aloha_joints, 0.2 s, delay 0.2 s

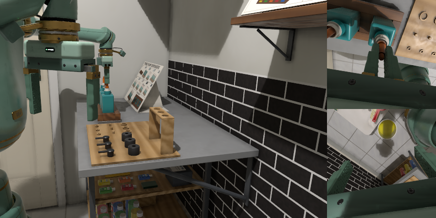R joints 57 61 -39 123 145 -149 43, 385 -314 257, -1 0 -100, -94 34 0, 110. L joints 102 96 -102 111 118 -101 -119, 341 508 200, 1 0 -100, 26 -97 1, 11. Torso joints 363. Base. Camera 536 -784 375, 6 97 -23, 100 -6 3
[1.778, 1.674, -1.780, 1.934, 2.067, -1.763, -2.073, 0.10, 0.997, 1.070, -0.675, 2.146, 2.524, -2.603, 0.758, 1.00, 0.363, 0.000, 0.000, 0.000]

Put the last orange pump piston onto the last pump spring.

[1.752, 1.666, -1.806, 1.926, 2.022, -1.695, -2.101, 0.00, 0.996, 1.070, -0.675, 2.146, 2.524, -2.603, 0.757, 1.00, 0.363, 0.000, 0.000, 0.000]
